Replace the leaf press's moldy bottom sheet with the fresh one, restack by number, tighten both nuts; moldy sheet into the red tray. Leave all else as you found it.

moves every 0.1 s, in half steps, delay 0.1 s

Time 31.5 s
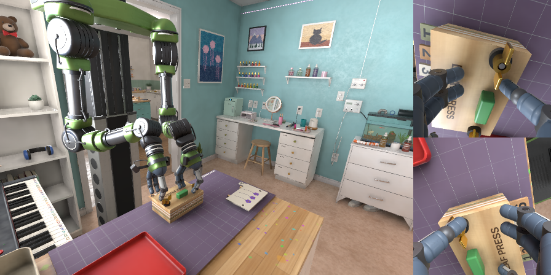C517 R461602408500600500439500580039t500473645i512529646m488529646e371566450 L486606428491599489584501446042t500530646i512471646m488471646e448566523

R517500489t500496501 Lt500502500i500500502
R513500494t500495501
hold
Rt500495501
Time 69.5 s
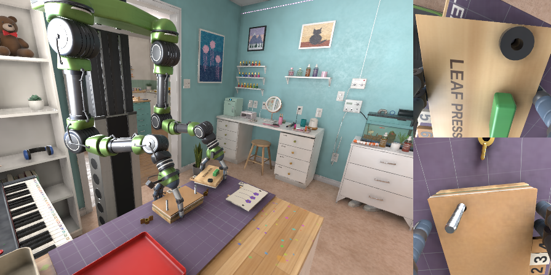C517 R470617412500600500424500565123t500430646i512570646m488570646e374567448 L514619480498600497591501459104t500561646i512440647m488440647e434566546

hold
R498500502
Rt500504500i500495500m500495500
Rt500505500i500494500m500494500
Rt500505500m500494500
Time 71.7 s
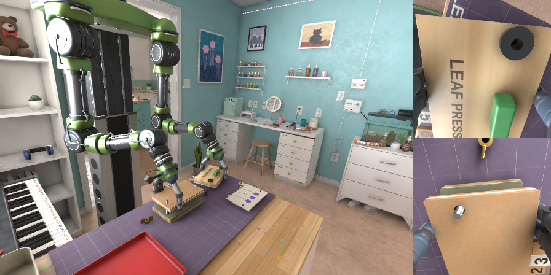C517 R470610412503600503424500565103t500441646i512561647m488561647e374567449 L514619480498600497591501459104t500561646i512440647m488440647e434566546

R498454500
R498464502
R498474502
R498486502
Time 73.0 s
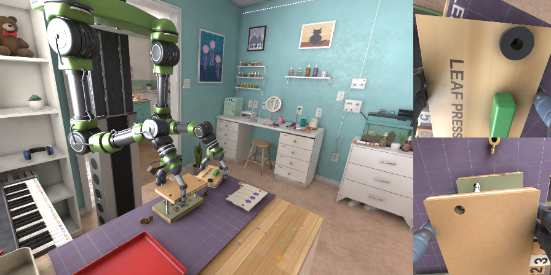C517 R475601410502600503424500565103t500441646i512561647m488561647e379567447 L514619480498600497591501459104t500561646i512440647m488440647e434566546

R601498496
R616498502
R625496509
R629496512
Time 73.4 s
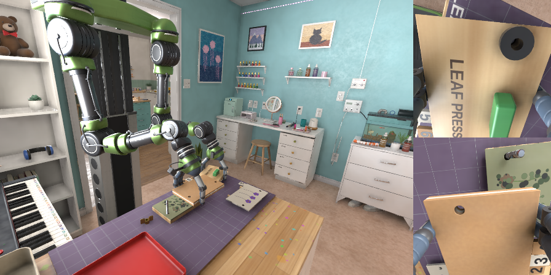C517 R493602410502600503424500565103t500441646i512561647m488561647e394566442 L514619480498600497591501459104t500561646i512440647m488440647e434566546

R630496516
R628496518
R621496524
R612496531502500498500
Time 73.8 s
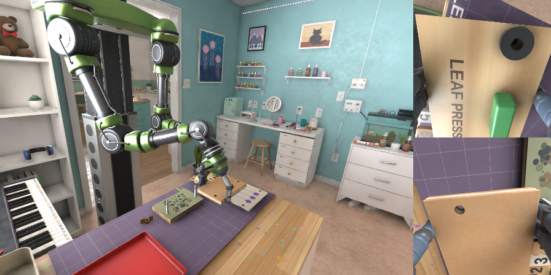C517 R515602413502600503424499565103t500441646i512561647m488561647e415561439 L514619480498600497591501459104t500561646i512440647m488440647e434566546

R600498543
R589498551
R573502555
R561506555
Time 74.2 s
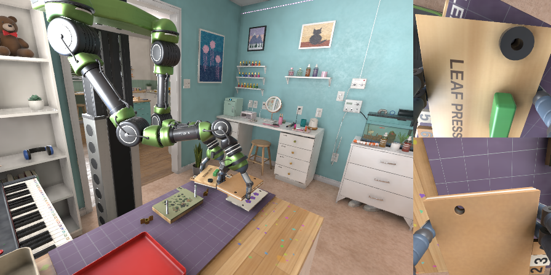C517 R533602421502600503424499565103t500441646i512561647m488561647e431553440 L514619480498600497591501459104t500561646i512440647m488440647e434566546

R546518549
R532526539500500498500
R520530525
R510530515
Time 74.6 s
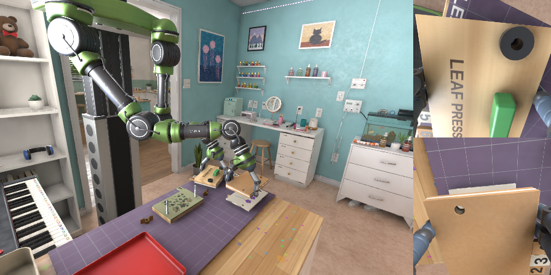C517 R541605429502600503424500565103t500441646i512561647m488561647e439548443 L514619480498600497591501459104t500561646i512440647m488440647e434566546

R503522506
R498516502
hold
hold
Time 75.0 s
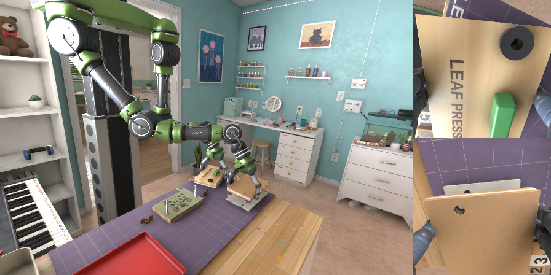C517 R542610430503600503424500565103t500441646i512561647m488561647e441547443 L514619480498600497591501459104t500561646i512440647m488440647e434566546

hold
hold
hold
R495498497
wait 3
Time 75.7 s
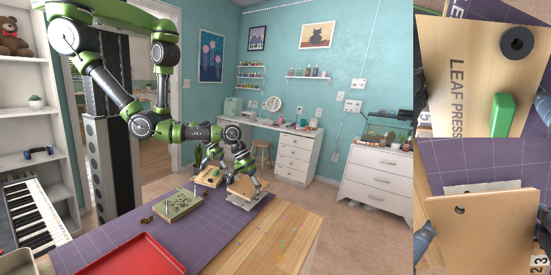C517 R542610430503600503424500565103t500441646i512561647m488561647e441547443 L514619480498600497591501459104t500561646i512440647m488440647e434566546

hold
R498502500
R498508500
R498520502
R496532503
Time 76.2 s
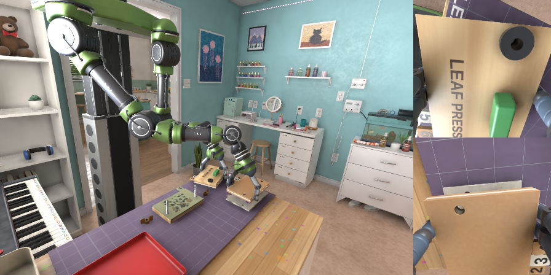C517 R542611430503600503424500565103t500441646i512561647m488561647e441547443 L514619480498600497591501459104t500561646i512440647m488440647e434566546

R496534503
R498530500
R498522500
R498518500
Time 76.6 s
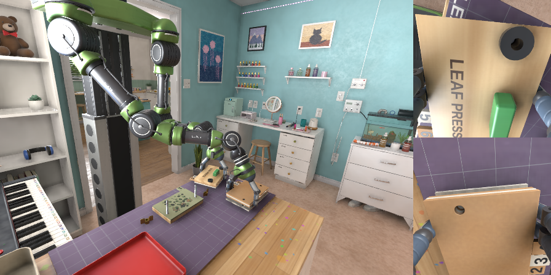C517 R542617430503600503424500565103t500441646i512561647m488561647e442546443 L514619480498600497591501459104t500561646i512440647m488440647e434566546

R496512501
R498508500t500522501i500481502m500481502
Rt500507501i500494501m500494501
Rt500499500i500501500m500501500
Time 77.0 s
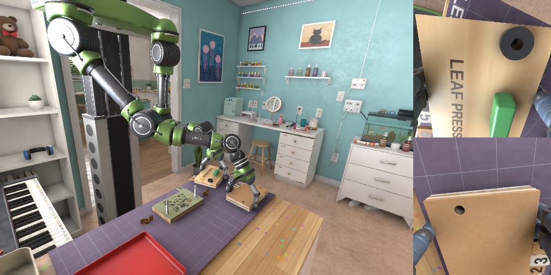C517 R542619430503600503424500565104t500440645i512561647m488561647e442546443 L514619480498600497591501459104t500561646i512440647m488440647e434566546

Rt500498500i500502500m500502500
Rt500497500i500503500m500503500
Rt500496500i500504500m500504500
Rt500491500i500507500m500507500
Rt500493500i500504500m500504500
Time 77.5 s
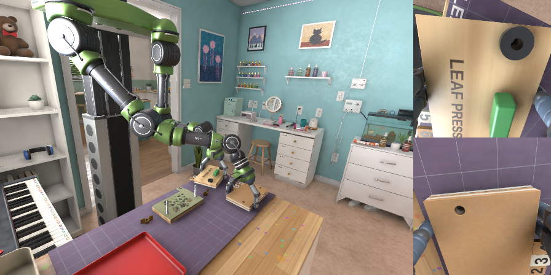C517 R542619430503600503424500565114t500435645i512566646m488566646e442546443 L514619480498600497591501459104t500561646i512440647m488440647e434566546

hold
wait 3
R496490499
R496480499
R496462499
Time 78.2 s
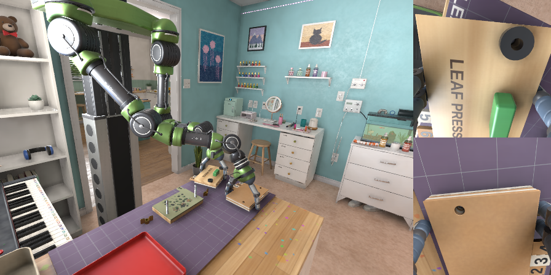C517 R542619430503600503424500565123t500429645i512569646m488570646e442546443 L514619480498600497591501459104t500561646i512440647m488440647e434566546

R496446501
R490432500
R479426497
R452432493
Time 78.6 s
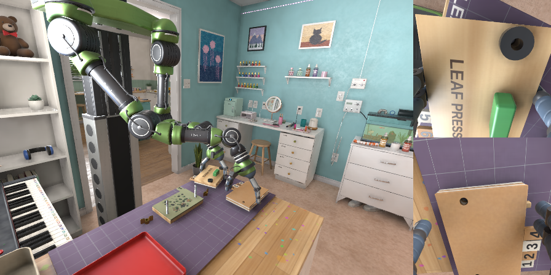C517 R542611430503600503424500565123t500429645i512569646m488570646e440547443 L514619480498600497591501459104t500561646i512440647m488440647e434566546

R428444491
R401464487498500502500
R384478486
R376490485
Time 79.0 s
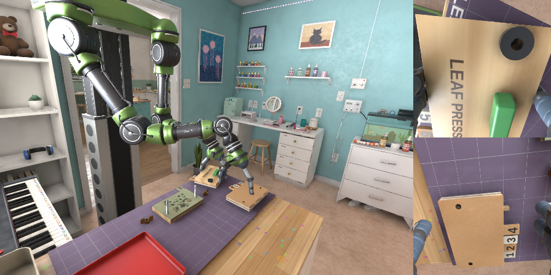C517 R532601429503600503424500565123t500429645i512569646m488570646e430554443 L514619480498600497591501459104t500561646i512440647m488440647e434566546

R372496483498498502500
R374500483
R374500483
R374500485498500502500
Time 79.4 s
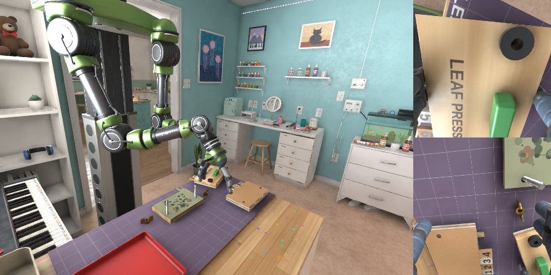C517 R510600425502600502424501565123t500429645i512569646m488570646e411563443 L514619480498600497591501459104t500561646i512440647m488440647e434566546

R374500485497500505500
R380500486
R393500486
R417498489
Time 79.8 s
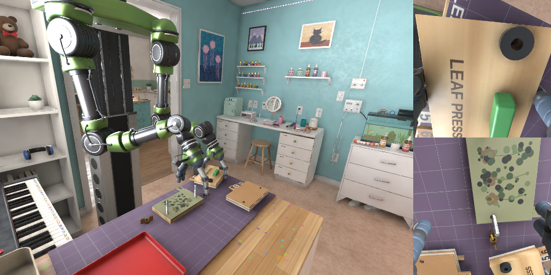C517 R489600422501600501424501565123t500429645i512569646m488570646e392567444 L514619480498600497591501459104t500561646i512440647m488440647e434566546

R444498492
R471498496
R488500500
hold
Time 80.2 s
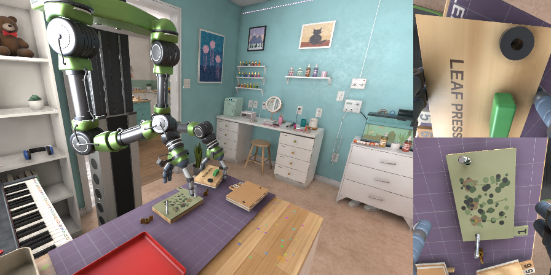C517 R478600420501600501424500565123t500429645i512569646m488570646e382567446 L514619480498600497591501459104t500561646i512440647m488440647e434566546

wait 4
R498500502
hold
hold
hold
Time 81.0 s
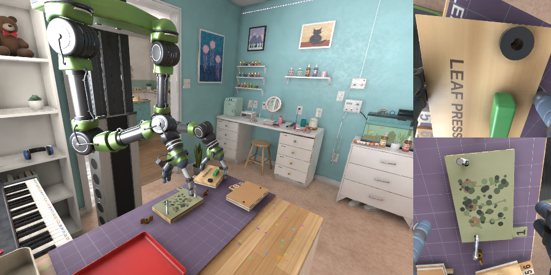C517 R477600420500600500424500565123t500429645i512569646m488570646e382567446 L514619480498600497591501459104t500561646i512440647m488440647e434566546

R498508500
R498518500
R498538502
R500552502
R500564502
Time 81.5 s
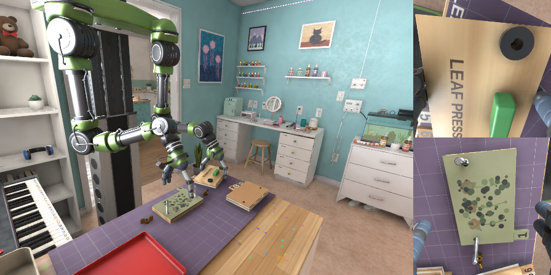C517 R477603420500600500424500565123t500429645i512569646m488570646e381567446 L514619480498600497591501459104t500561646i512440647m488440647e434566546

R500568502498500500500
R498560502
R498546502
R498530502
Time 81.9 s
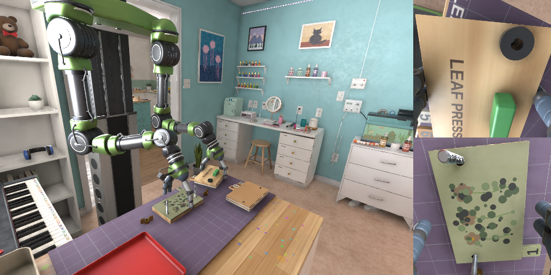C517 R478615420500600500424500565123t500429645i512569646m488570646e380567446 L514619480498600497591501459104t500561646i512440647m488440647e434566546

R498518502
hold
R498502500
R498500500
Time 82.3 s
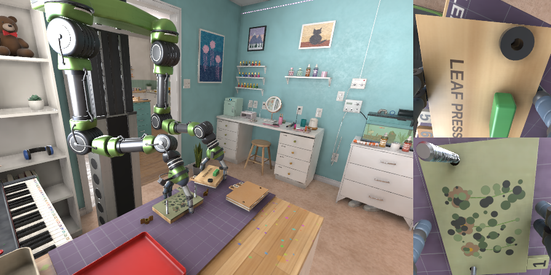C517 R478619421500600500424500565123t500429645i512569646m488570646e379567446 L514619480498600497591501459104t500561646i512440647m488440647e434566546

Rt500505500i500495500m500495500
Rt500506500i500494500m500494500
Ri500494500m500494500
Rt500505500i500494500m500495500
Rt500505500i500500501m500499500
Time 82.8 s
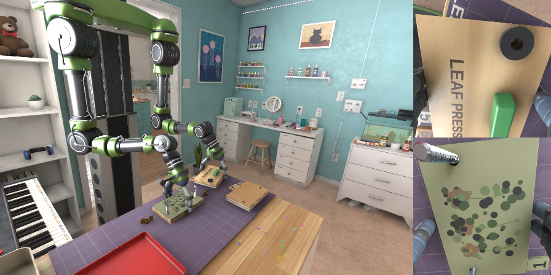C517 R478619421500600500424500565113t500434645i512565646m488565646e379567446 L514619480498600497591501459104t500561646i512440647m488440647e434566546

Rt500506500i500501500
Rt500503501i500496501m500496501
Rt500510502i500488501m500488502
Rt500518502i500482502m500481502
Rt500522502i500481502m500480502
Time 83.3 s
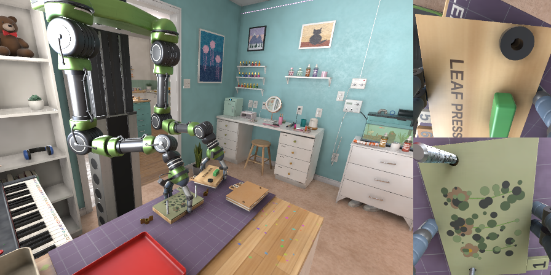C517 R478619420500600500424500565107t500439645i512563647m488563646e379567446 L514619480498600497591501459104t500561646i512440647m488440647e434566546

Rt500523501
R498496500
R498492500
R498486500
R498478500
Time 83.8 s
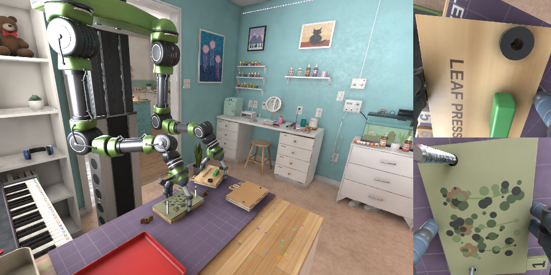C517 R478619420500600500424500565104t500440646i512561647m488561647e379567446 L514619480498600497591501459104t500561646i512440647m488440647e434566546

R498468500
R498460502
R498452502
R498448502
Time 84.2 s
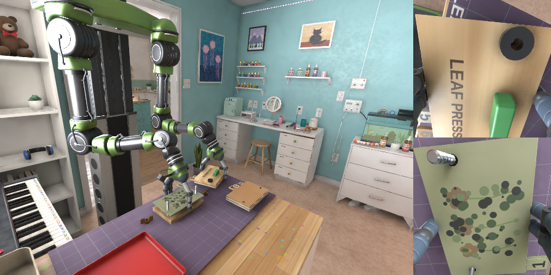C517 R478614420500600500424500565104t500440646i512561647m488561647e379567446 L514619480498600497591501459104t500561646i512440647m488440647e434566546

R498448500
R498454500
R498464500
R498474500
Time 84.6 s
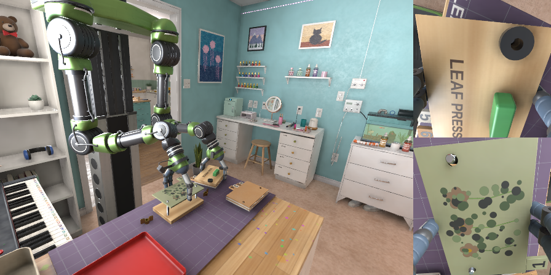C517 R478605421500600500424501565104t500440646i512561647m488561647e381567446 L514619480498600497591501459104t500561646i512440647m488440647e434566546

hold
hold
hold
hold
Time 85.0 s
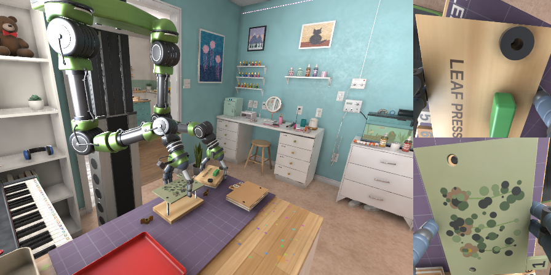C517 R478602420500600500424500565104t500440646i512561647m488561647e381567446 L514619480498600497591501459104t500561646i512440647m488440647e434566546

R497498494500504500500
R494498485500510500500
R487498466500520500500
R482498450500530500500
R478498437500538500500
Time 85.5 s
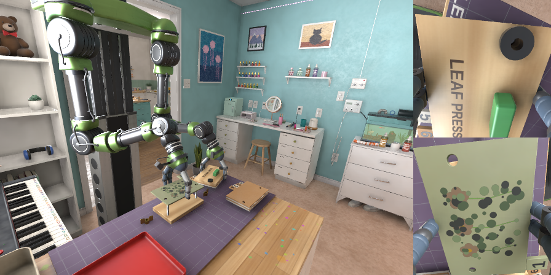C517 R477602417500600500429500570104t500440646i512561647m488561647e382567446 L514619480498600497591501459104t500561646i512440647m488440647e434566546

R475500429500542500500
R472500425500546500500
R474500425500546500500
R474498423500546500500
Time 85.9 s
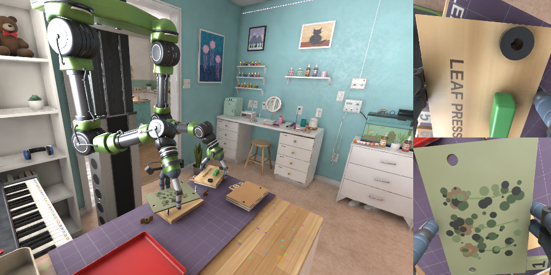C517 R473602404500600500449500586104t500440646i512561647m488561647e384567445 L514619480498600497591501459104t500561646i512440647m488440647e434566546

R474498423498546500500
R472498423498548500500
R474498425498548500500
R474498425500546500500
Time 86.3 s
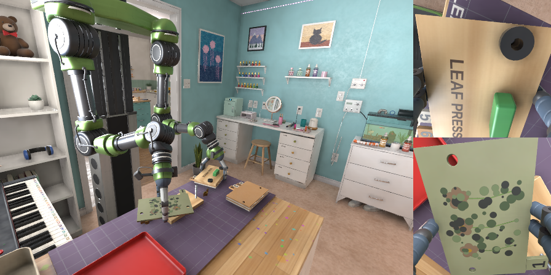C517 R469602391500600500475500597104t500440646i512561647m488561647e388567443 L514619480498600497591501459104t500561646i512440647m488440647e434566546

R474498425500546500500
R474498423500546500500
R472500423500546500500
R474504423498546500500
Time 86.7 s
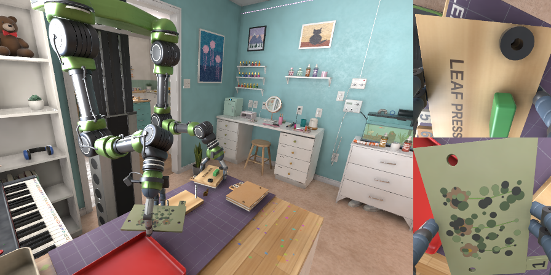C517 R465602377501600501503499600104t500440646i512561647m488561647e393566439 L514619480498600497591501459104t500561646i512440647m488440647e434566546

R474510425498546500500
R474518425498546500500
R472526425500548500500
R474530423500548500500
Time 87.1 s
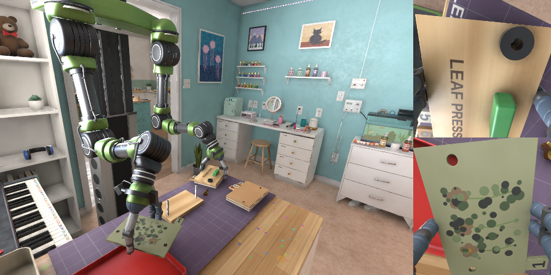C517 R461605364501600500531499595104t500440646i512561647m488561647e398565433 L514619480498600497591501459104t500561646i512440647m488440647e434566546

R472530425500546500500
R475528429500544500500
R478524437498538500500
R482516452498530500500
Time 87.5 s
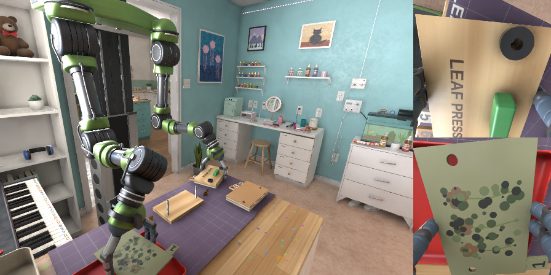C517 R457610351501600501556499583104t500440646i512561647m488561647e404563426 L514619480498600497591501459104t500561646i512440647m488440647e434566546

R487508468498520500500
R492502485500512500500
hold
hold
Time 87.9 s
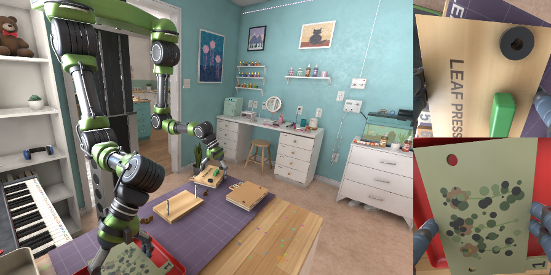C517 R456612345501600500565499576104t500440646i512561647m488561647e407561421 L514619480498600497591501459104t500561646i512440647m488440647e434566546

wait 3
R500498502
hold
hold
R500502502
R500506502
R500518500
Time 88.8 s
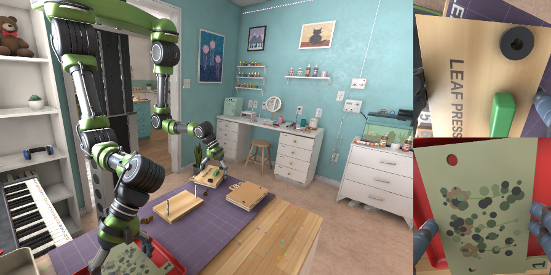C517 R456612345501600500565499576104t500440646i512561647m488561647e407560420 L514619480498600497591501459104t500561646i512440647m488440647e434566546

R498528500
R498534500498500502500
R498532502
R498524502
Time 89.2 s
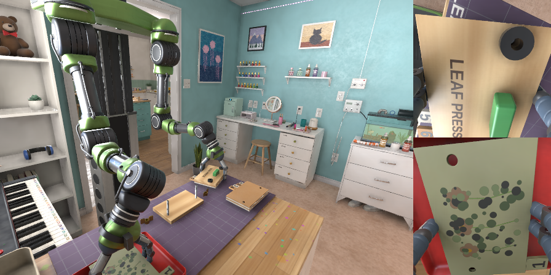C517 R456617345500600500565500576104t500440646i512561647m488561647e407560420 L514619480498600497591501459104t500561646i512440647m488440647e434566546

R498516502t500516502i500486502m500486502
Rt500505501i500495501m500495501
Rt500499500i500501500m500501500
Rt500498500i500502500m500502500
